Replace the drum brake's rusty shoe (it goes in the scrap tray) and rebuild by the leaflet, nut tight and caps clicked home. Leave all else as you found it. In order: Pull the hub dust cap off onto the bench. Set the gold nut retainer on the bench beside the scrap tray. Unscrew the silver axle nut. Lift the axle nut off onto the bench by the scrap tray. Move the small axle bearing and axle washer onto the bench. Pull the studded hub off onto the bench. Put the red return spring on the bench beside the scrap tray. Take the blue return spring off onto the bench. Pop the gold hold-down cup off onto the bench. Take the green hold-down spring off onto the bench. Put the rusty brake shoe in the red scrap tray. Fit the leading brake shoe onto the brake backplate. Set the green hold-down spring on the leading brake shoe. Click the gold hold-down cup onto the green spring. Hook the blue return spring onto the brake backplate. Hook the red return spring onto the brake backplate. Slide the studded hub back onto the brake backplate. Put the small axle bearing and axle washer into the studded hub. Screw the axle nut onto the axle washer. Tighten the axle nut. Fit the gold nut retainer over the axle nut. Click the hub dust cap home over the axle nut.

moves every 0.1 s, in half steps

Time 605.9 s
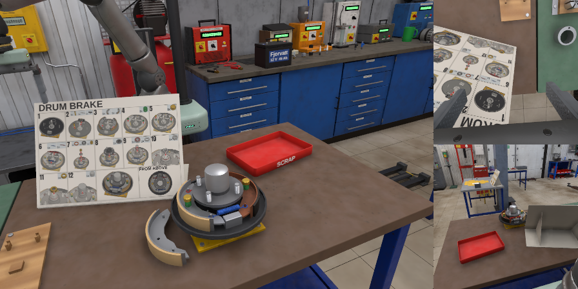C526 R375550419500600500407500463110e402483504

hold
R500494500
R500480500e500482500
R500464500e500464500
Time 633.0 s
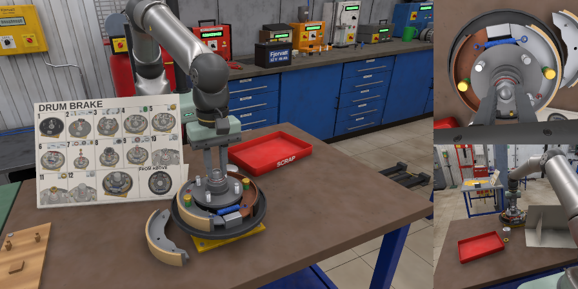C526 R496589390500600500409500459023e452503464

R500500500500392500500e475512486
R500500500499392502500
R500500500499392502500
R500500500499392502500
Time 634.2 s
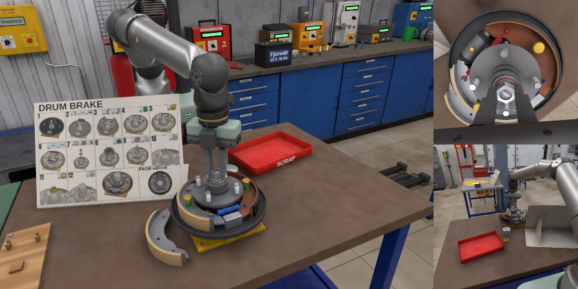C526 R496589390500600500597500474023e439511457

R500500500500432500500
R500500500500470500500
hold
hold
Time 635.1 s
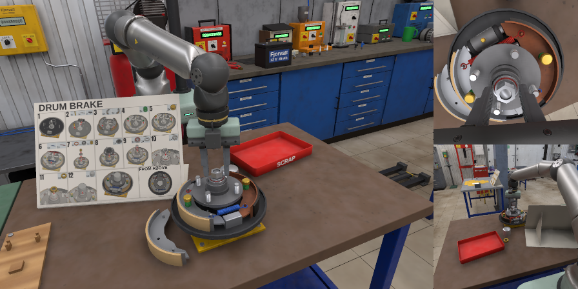C526 R496589390500600500600500496036e438512457

R500500500500536500500
R500500500500570500500e506496502
R500500500500594500500
R500500500500604500500
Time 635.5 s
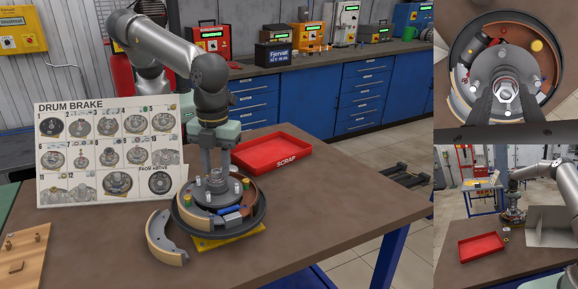C526 R496589390500600500587500451036e440511458

R500500500500606500500
R500500500500608500500
R500500500500608500500
R500498500500608500500
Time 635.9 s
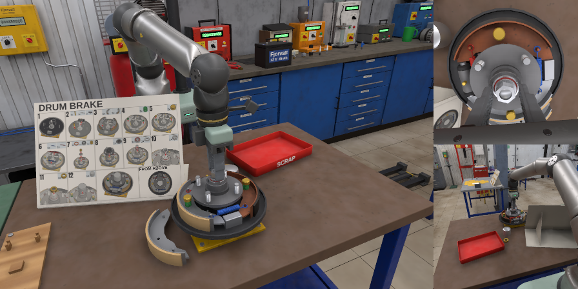C526 R496589390500600500523500403036e444507460

R500500500500608500500e514492507
R500500500500608500500
R500500500500608500500
R502500501500606500500
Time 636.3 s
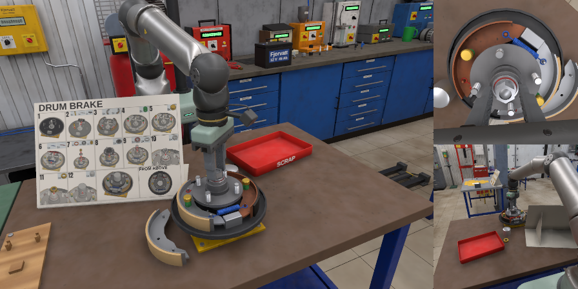C526 R496589390500600500443500418036e448505462

R500500500500606500500
R500500500500608500500
R500500500500608500500
R500500500500608500500e514494507
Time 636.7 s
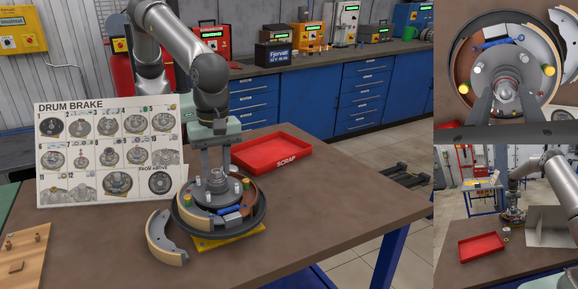C526 R496589390500600500401500486036e453503464

R500500500500608500500
R500500500500608500500
R500500500500606500500
R500500500498606499500
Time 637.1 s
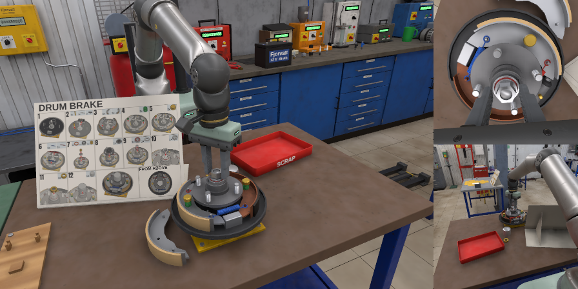C526 R496589390500600500423500564036e457502466

R500500500498608499500
R500500500500608500500
R500500500500608500500
R500500500500606500500
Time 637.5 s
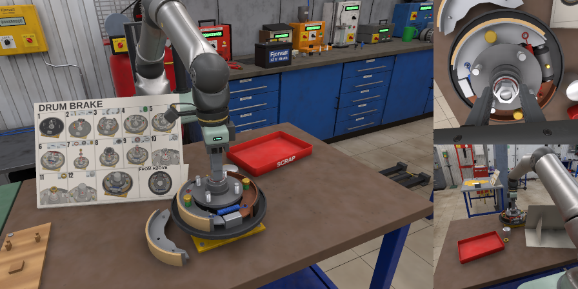C526 R496589390500600500495500600036e462502469

R499500502500598500500e515500506
R500500500500584500500
R500500500500550500500
hold
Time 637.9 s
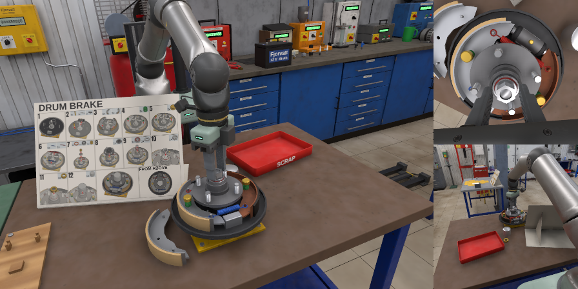C526 R497589390500600500553500585036e465502470

hold
hold
R500500500500500500464
hold
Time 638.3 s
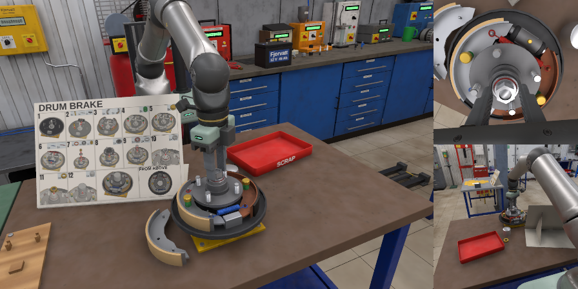C526 R496589390500600500553500585031e465502470

hold
R500500500
R500500500500480500500
R500500500500444500500
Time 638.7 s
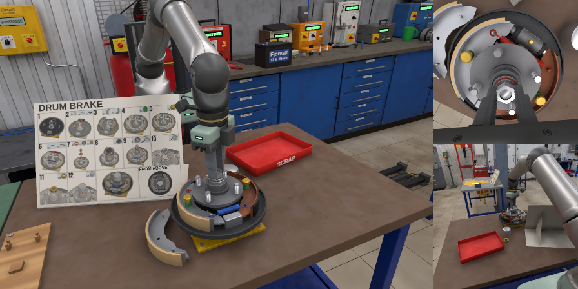C526 R496589390500600500548500588023e465502470

R500500500500416500500
R500500500500402500500
R500500500500394500500
R500500500500392500500
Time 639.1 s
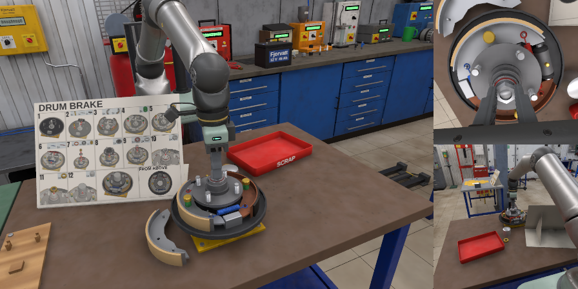C526 R496589390500600500478500597023e461502468

R500500500500392500500
R500500500500392500500e473504488
R500500500500392500500
R500500500500392500500
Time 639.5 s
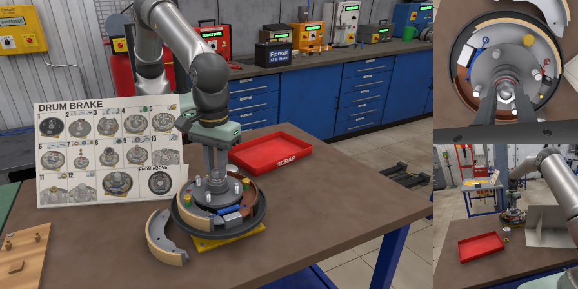C526 R496589390500600500413500549023e456502466

R500500500500392500500
R500500500500394500500
R500500500499392502500
R500500500499392502500
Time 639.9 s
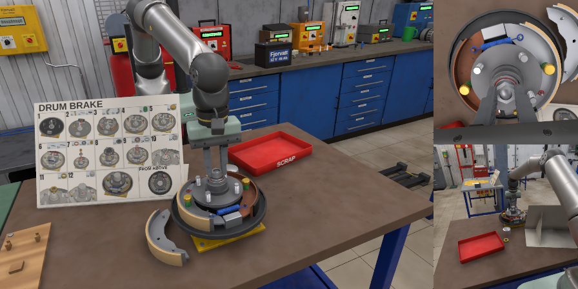C526 R496589390500600500405500469023e451503464

R500500500500392500500e476510489
R500500500500392500500
R500500500499392502500
R500500500499392502500
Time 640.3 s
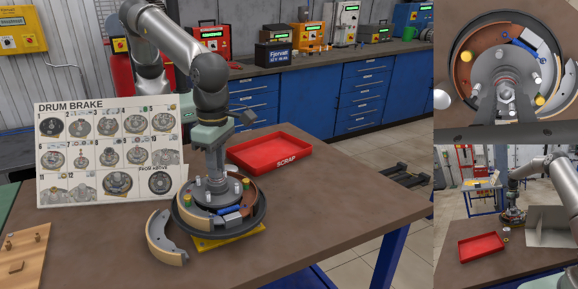C526 R496589390500600500459500409023e447506461

R500500500500392500500
R500500500500394500500e479514488
R500500500499392502500
R500500500500392500500
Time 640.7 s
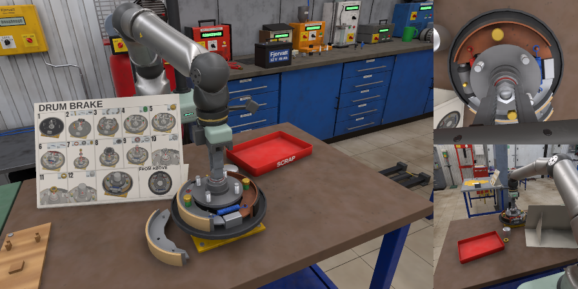C526 R496589390500600500540500408023e443508459

R500500500500394500500
R500500500500392500500
R500500500500396500500
R500500500500406500500e484516492
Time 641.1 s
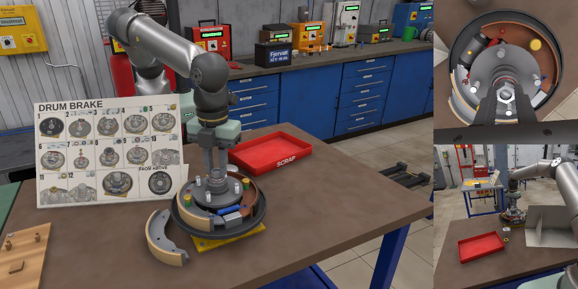C526 R496589390500600500594500466023e440511458

R500500500500432500500
R500500500500468500500
hold
hold
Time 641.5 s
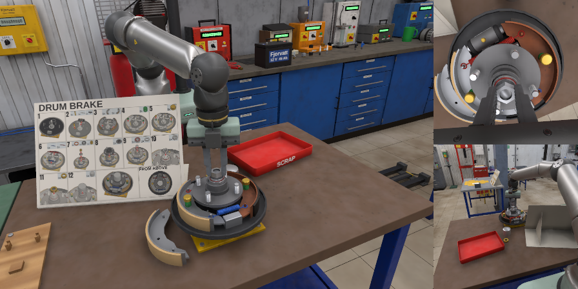C526 R496589390500600500600500497023e438513457

R500500500500500500513
hold
hold
hold
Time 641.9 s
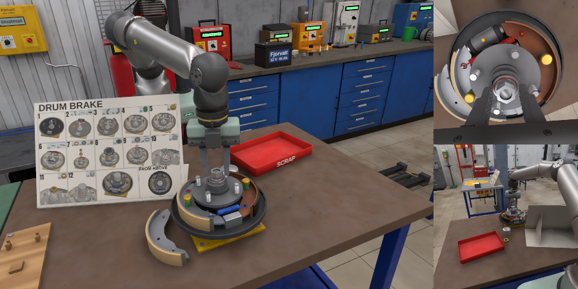C526 R496589390500600500600500497036e438513457

R500500500500508500500
R500500500500538500500
R500500500500570500500
R500500500500592500500
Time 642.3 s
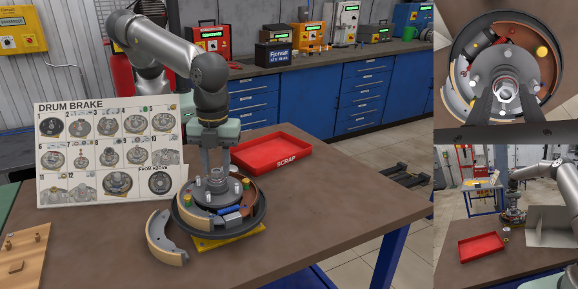C526 R496589390500600500595500469036e439511457

R500500500500604500500
R500498500500608500500e512490507
R500500500500608500500
R500500500500606500500
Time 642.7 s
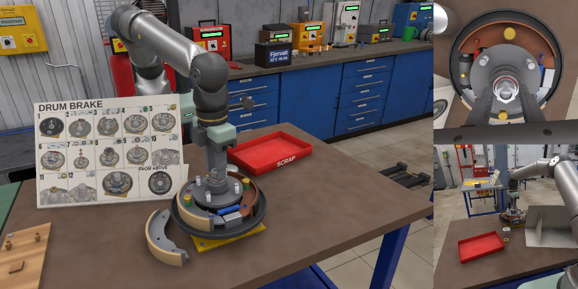C526 R496589390500600500542500409036e442509459

R502500501500608500500
R500500500500608500500
R500500500500608500500
R500498500500608500500
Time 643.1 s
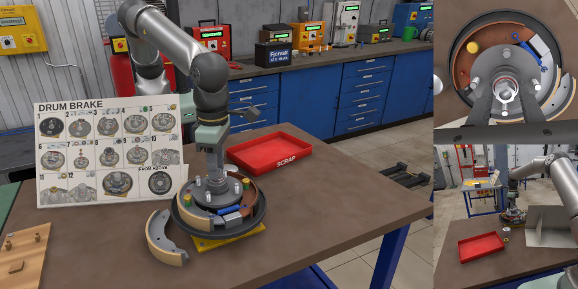C526 R496589390500600499462499408036e447505462

R500500500500608500500e515492506
R500500500500606500500
R497500501500606500500
R500500500500608500500
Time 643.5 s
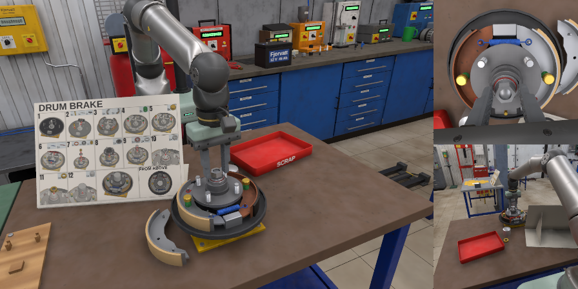C526 R496589390500600500406499466036e451503463

R500500500500608500500
R500500500500608500500
R500500500500608500500
R500500500500608500500
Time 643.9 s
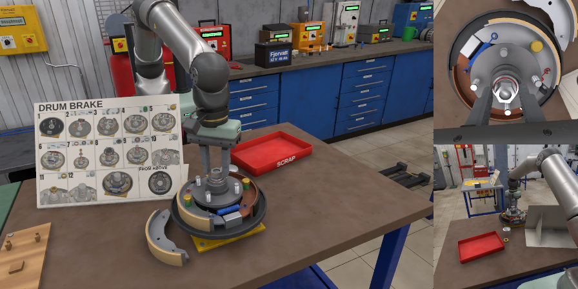C526 R496589390500600500412500547036e456502466

R500500500498606499500e516496508
R500500500498606499500
R500500500500608500500
R502500501500608500500
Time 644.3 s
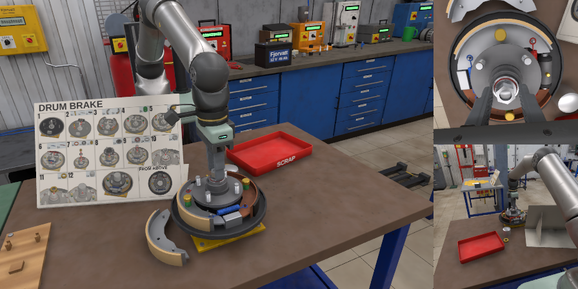C526 R496589390500600500475500597036e461502468

R500500500500606500500
R500500500500598500500
R500502500500584500500
R500500500500550500500
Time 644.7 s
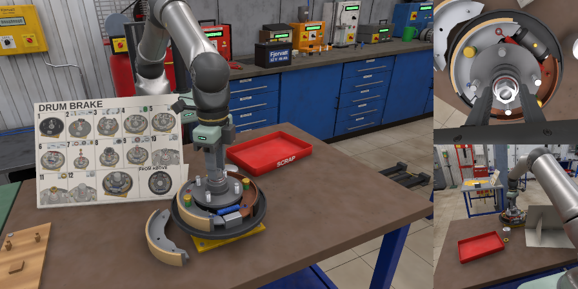C526 R496589390500600500547500588036e465502470

hold
R500500500500502500500
hold
R500500500500500500464
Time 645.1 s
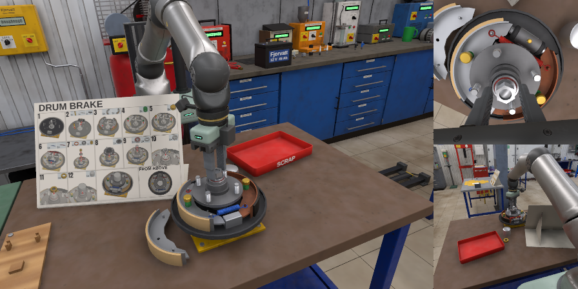C526 R496589390500600500553500585036e466502470

hold
hold
hold
R500500500500492500500
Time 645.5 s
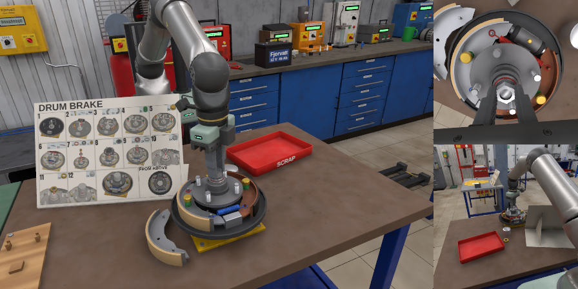C526 R496589390500600500553500585023e466502470

R500500500500462500500
R500500500500430500500
R500500500500408500500e474498490
R500500500500396500500
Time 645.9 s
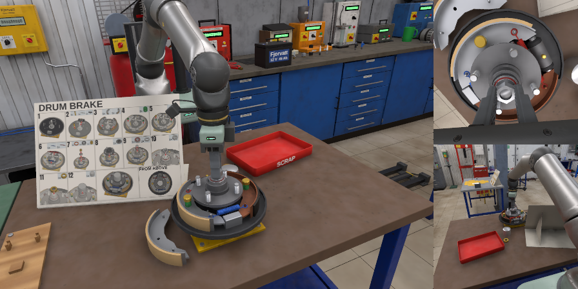C526 R496589390500600500498500600023e462502469

R500500500500392500500
R500500500500392500500
R500500500500392500500
R500500500500392500500
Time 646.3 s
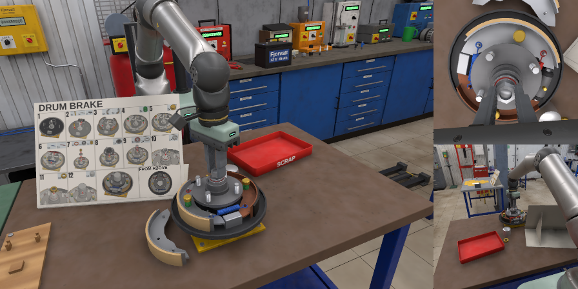C526 R496589390500600500425500566023e458502467

R500500500500392500500
R500500500500392500500
R500500500500394500500e474508488
R500500500500394500500
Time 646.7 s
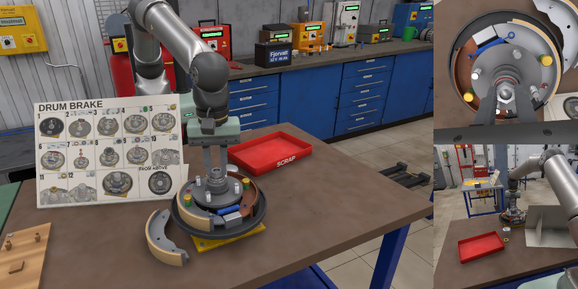C526 R496588390500600499401500490023e453503464

R500500500502392501500
R500500500500392500500
R500500500500392500500
R500500500500392500500
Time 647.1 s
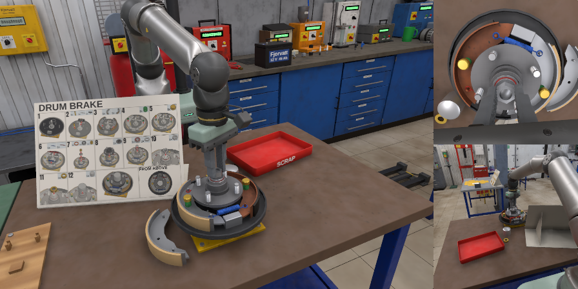C526 R496588390500600500441500419023e448505462

R500500500500392500500
R500500500500392500500e477514487
R500500500500394500500
R500500500500392500500
